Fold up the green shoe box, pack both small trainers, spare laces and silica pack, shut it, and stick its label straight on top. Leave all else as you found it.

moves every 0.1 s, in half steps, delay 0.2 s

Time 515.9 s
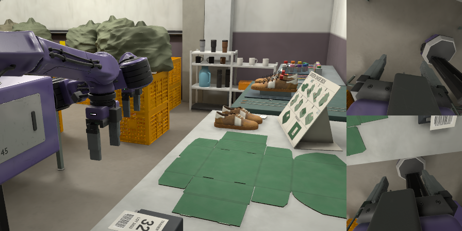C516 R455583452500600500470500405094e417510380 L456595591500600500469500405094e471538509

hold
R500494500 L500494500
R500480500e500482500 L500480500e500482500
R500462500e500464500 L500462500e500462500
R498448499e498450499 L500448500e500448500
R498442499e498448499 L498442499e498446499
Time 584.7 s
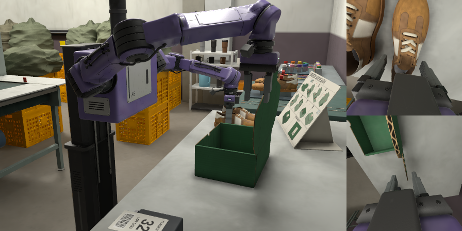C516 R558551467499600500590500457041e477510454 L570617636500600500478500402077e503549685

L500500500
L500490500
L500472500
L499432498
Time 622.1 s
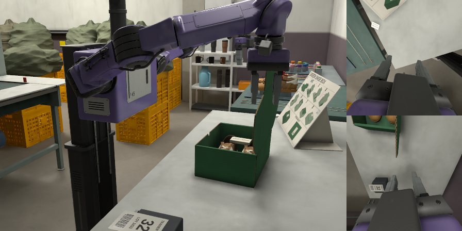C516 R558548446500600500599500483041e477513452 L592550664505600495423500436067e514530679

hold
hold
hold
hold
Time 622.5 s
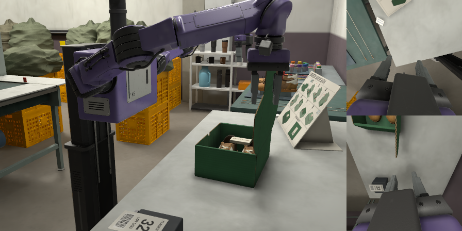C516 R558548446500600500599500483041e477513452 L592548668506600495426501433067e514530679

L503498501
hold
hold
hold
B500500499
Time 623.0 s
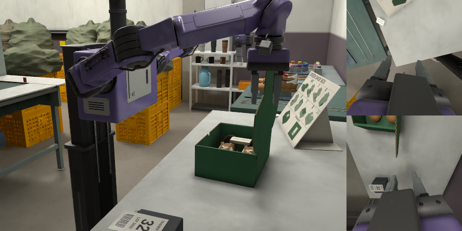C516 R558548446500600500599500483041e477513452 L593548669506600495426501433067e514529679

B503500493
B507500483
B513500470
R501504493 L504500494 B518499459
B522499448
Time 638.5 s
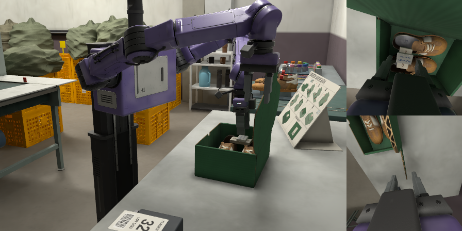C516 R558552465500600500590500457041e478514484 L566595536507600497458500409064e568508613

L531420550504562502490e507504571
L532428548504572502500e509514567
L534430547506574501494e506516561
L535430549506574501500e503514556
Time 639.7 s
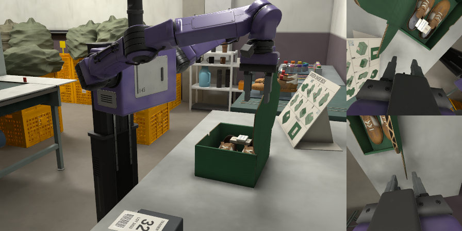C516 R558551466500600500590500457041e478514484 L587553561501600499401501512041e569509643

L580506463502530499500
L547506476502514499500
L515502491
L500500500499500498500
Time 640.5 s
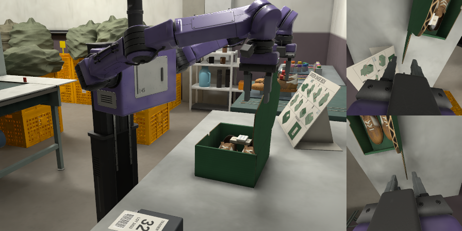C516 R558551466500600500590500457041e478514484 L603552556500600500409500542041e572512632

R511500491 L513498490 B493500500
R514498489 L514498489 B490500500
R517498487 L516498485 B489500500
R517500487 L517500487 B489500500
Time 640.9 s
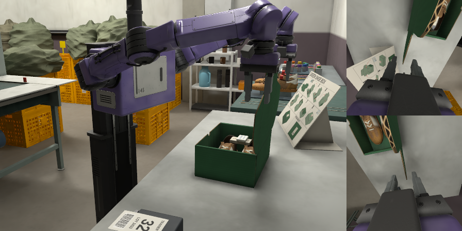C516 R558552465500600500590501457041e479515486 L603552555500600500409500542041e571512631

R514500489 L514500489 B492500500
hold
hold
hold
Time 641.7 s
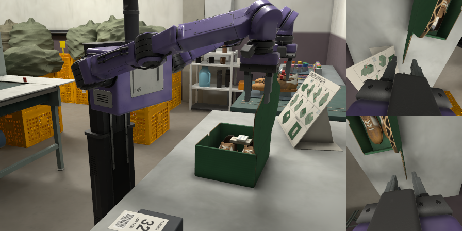C516 R558552465500600500590500457041e484519498 L603552555500600500409500542041e567512630

hold
R504542505 L495540504
R506578511 L489576506500502500500
R502576509 L492574506
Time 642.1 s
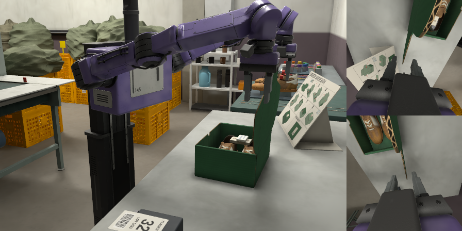C516 R558552465500600500590500457041e484519497 L603552555500600500409500542041e567512630

R501544504502500499460 L497542502500502500460
hold
R498502501
hold
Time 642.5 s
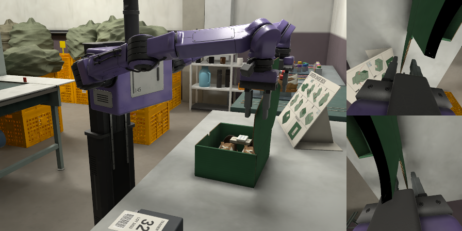C516 R559564467500600500590500457021e479520490 L602564556500600500410500543020e569516633

R497498502500504500500 L497498500500494500500
R487498510500528500500 L484498505500472500500e499496511
R472498519500554500500 L467498510500446500500e494488522
R465498530500572500500 L455498510500430500500e490480523
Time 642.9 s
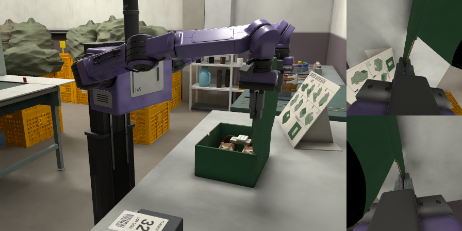C516 R558564467500600500588500452006e477519489 L601564556500600500407500538006e569516634

R464498535500576500500 L450498504500424500500e488474517
R472498539500578500500 L449498496500422500500e487472510
R476498544501576502500 L450498491500422500500
R482500549501576502500e478468504 L453498486498422501500
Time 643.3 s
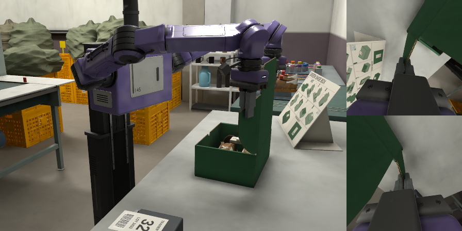C516 R552564472500600500561499421006e470514484 L594564558501600500400501498006e568513637

R486500551503576500500e486470508 L454498480498424501500
R494500551502576499500e491470515 L458498475498424501500
R499500551500574500500e499470521 L460498471500424500500
R506500551500574500500 L464498467500422500500
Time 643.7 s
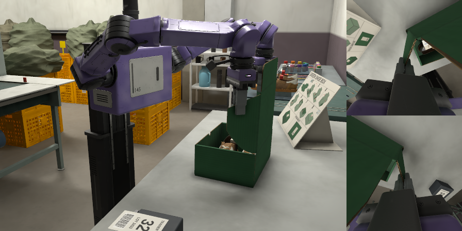C516 R549564480500600500515500401006e465507484 L585564556501600500413501450006e565508637

R511498550500576500500 L469498463500422500500
R517500548502576499500 L474498460498422501500e478470459
R516502546500572497500 L478500462496428498500e480474465
R497512538494550482500 L470512480489450483500e480474500
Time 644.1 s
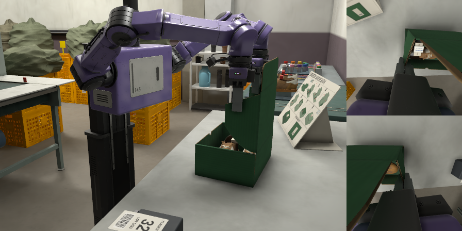C516 R550564488500600500466500406006e466502489 L579564549500600501448501414006e561501632

R474526532486526465500 L460526503483476468500
R455536527481506456500 L452536520480494458500
R450542524479496456500e410456489 L450540524479502456500
R454548516477488457500e423464499 L458544525483510455500
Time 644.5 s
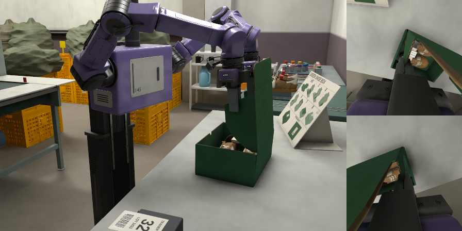C516 R548567495514599493440502420006e461494492 L573567547514599494475498403006e557496630

R459550509476482463500e441468508 L467546526487518457500
R468538497480474480500 L482532526498528468500
R479520489483470498500 L497514522507532482514e505508526
R490508487489478506500 L505502514509524493500e512514521
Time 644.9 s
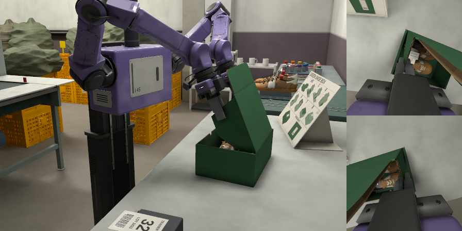C516 R540574497541589480449504414006e446486492 L565575552541589482467496406006e552491637

R497506492 Le507510509
hold
L497494500
L485462509501498502500
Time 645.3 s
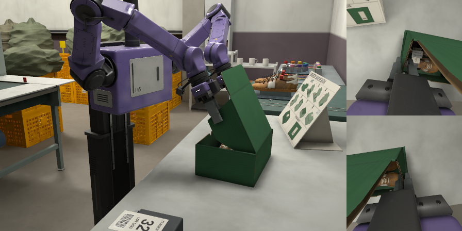C516 R538575496543588480459499409006e442486490 L566576555543588479454502411020e553492641

L474434522498496504500
L484436535490492520500e496524586
L503460543479488539500e529580612
L520480543472484555500e538610617
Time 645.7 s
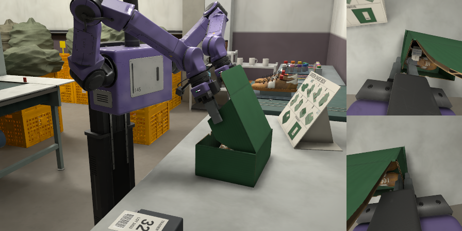C516 R538575496543588480459499409006e442486490 L563568557542589479456500410020e550490645

L524484537468482560500e524610603
L519480528468482563500e511600583
L515472519468482563507e503590566
L513468513468482563500e500578548
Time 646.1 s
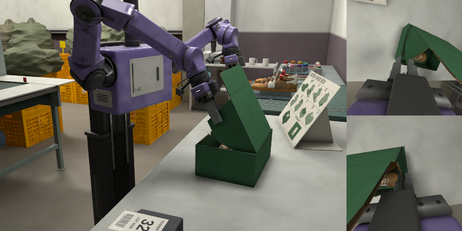C516 R538576496543588480459499409006e442486490 L566563565513593465470470409020e555507665

L512464509468482563508
L510462503468482563500
L509462495468482563508
L507466489467482561500
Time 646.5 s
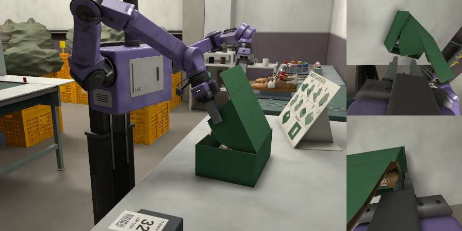C516 R538576496543588480459499409006e442486490 L568557567482582446498445417036e555522676

L506466485467482561508
L504470479467482561500
L503470475467484561507
L502474470468482563500
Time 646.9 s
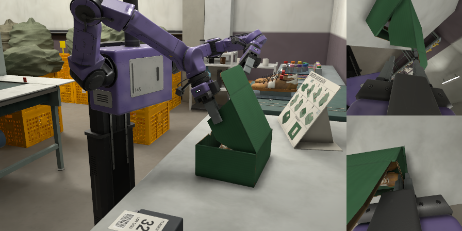C516 R538576496543588480459499409006e442486490 L569550565461556427532434432052e554531680

L503476468468482563500
L500480467468482563500
L496482462468484557492
L484488444478488540500
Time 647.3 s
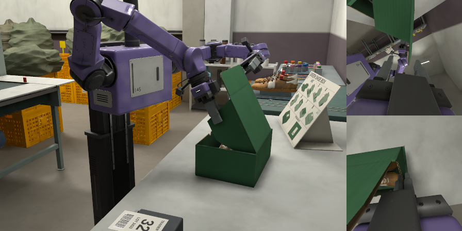C516 R537576496543588480459499409006e442486490 L570545560454521414565442451059e554535680

L472494428489494519487
L471498439
L483500465500500500460
L494500489500500500460
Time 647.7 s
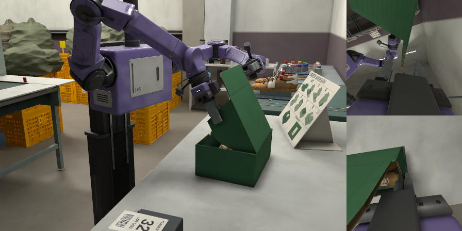C516 R537576496543588480459498409006e443486490 L566543549457500410580453462045e558533676

L499498498500500500484
hold
R502502499500498500514
hold
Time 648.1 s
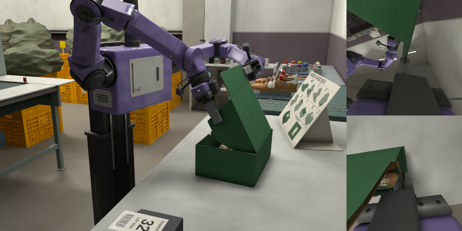C516 R538576496542588480459498409006e443486490 L565544546457500410580454461002e559530673

R502500499500500500500
hold
R497492502
R483464511500502500500
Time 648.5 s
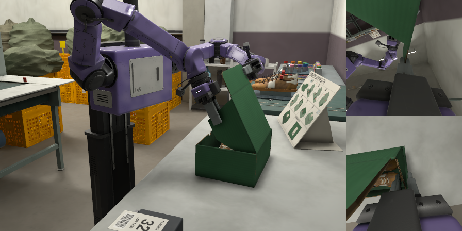C516 R538576496542588480460499408020e443487490 L565543546457501410580453462002e559530674

R466434511502502499500
R452432484502502499500
R445452449e416514469
R443470423e415530459
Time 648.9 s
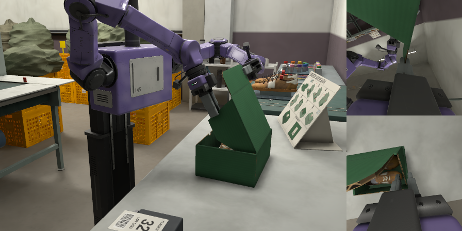C516 R534568497543588480459499409020e438485491 L565543546457501410580453462002e559530674

R446478420e420542456
R463486445e447534468
R482494473
hold
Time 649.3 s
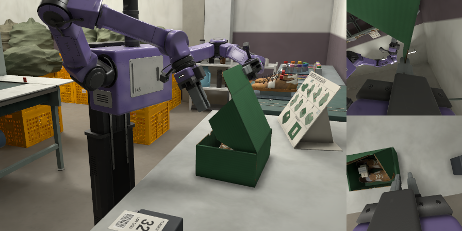C516 R524562484543588480459500409020e422489485 L565543546457501410580453462002e559530674

hold
hold
R508494501500474503510 L485514507487502477500
R515488503499446506520 L469528512476504453500
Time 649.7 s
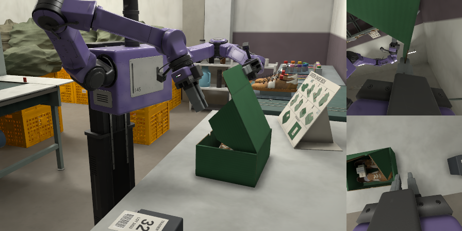C516 R523561483543588480459499409020e419491483 L565543546457501410580453462002e559530674

R518484504498428507500 L458540517468506439500
R517484502498426507510e504552459 L458544517468506436500
R517484502498426507500 L461546518467504434500
R519484511498426507510 L462548519466500433500
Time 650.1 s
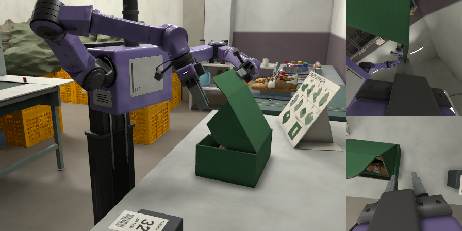C516 R525559483544590494491497400050e418496478 L559548549456500410562428469002e558534676

R530490545495432504500 L465550520466500433500
R545498581494438502510 L469552519466502433500
R554504605493444501500e579490510 L474554515467502435500
R557506613493446501509e585494512 L477556516467502435500
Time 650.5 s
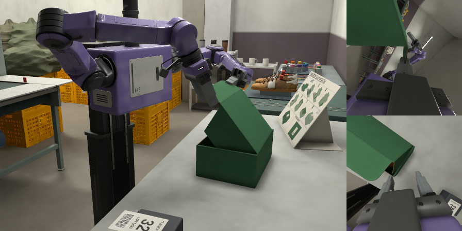C516 R529557488539591511536496407070e423503473 L552557552456501410526404486002e555539680

R554512612492448499500e586498517 L481556512467502435500
R550520610493446501500 L485556509467500435500
R542534609494446499500 L491552505467500434500
R534550605494448499500 L496548501466500433500
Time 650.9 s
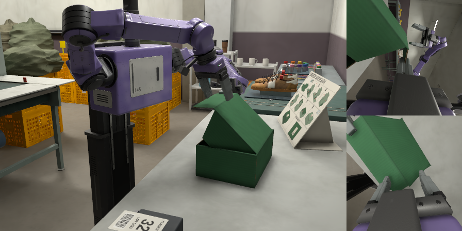C516 R540558509533592519566492426079e438501476 L548567554455500411485401507002e554542682

R524564603494458499500 L503540498466500433500
R518566592496468498500e567520521 L509532495467500434500
R511546563499482498500e543516513 L517524492467500434500
R504522528499492498500e518510504 L517518492471500439500
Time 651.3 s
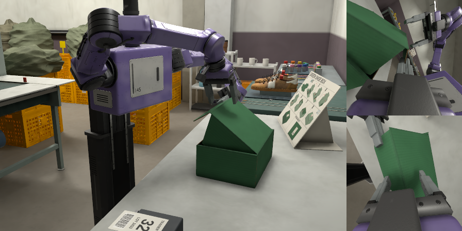C516 R546568528526593525586490450079e454503480 L547576555455500411447420527002e556542679

R501508504 L506508495486500473500
R499510498 L494496502506500511500
R502512499 L486488505518500537500
R502512499 L485486507521500540500
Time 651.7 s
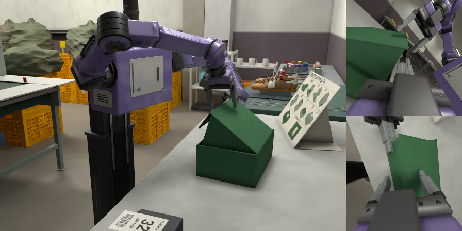C516 R547573534525593526589489455079e460505482 L550579554455500411427442536002e558542676

R502508499 L489488506514502527500
R500506497 L494494502505502514518
hold
hold
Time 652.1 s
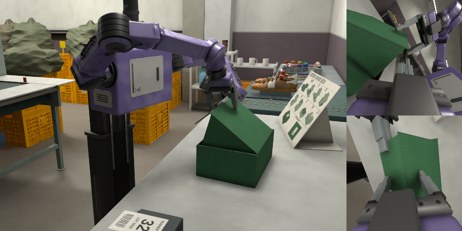C516 R547575534525593526589489455079e461506482 L548577555455500411442423529003e556542679

L500500500
L502500506
L517496538
R502500499499500498500 L537496565500500497500
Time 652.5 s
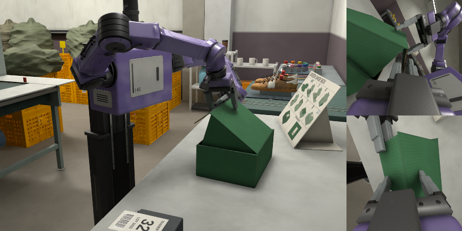C516 R547575534525593526589489455080e461506482 L547577555455500411443423529020e557542679

L566500545495500491500
L588506503492500483500
L604510468488500479500
L603518456490500477492
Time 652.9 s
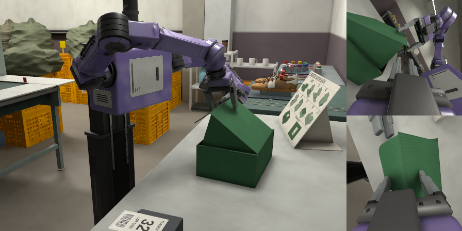C516 R547574534525593526589489455079e461506482 L555576563455500411440426530020e550545685

L565546460493500485500e555490427
L521574468497498492482
L493580475499498498500
L488564479
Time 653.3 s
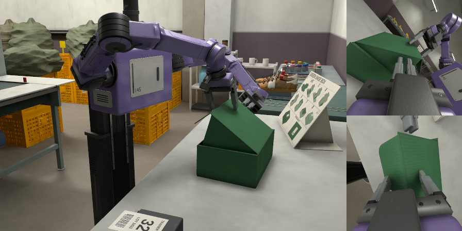C516 R547575534525593526589489455080e461506482 L571582556454501411432435535000e562539671

L495544486
R503504498 L498530494
R517510492499500498500 L500516500
R531518484498500497500
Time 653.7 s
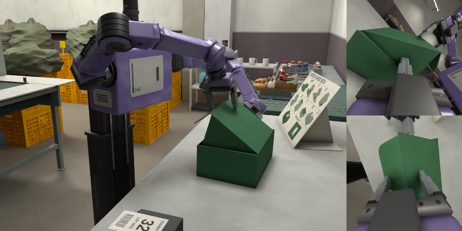C516 R547575534525593526589489455080e461506482 L569593553455500411432436535000e566543663

R540524479500500500500
R541526478502500503500
R537528482502500503500
R527532486500500500500
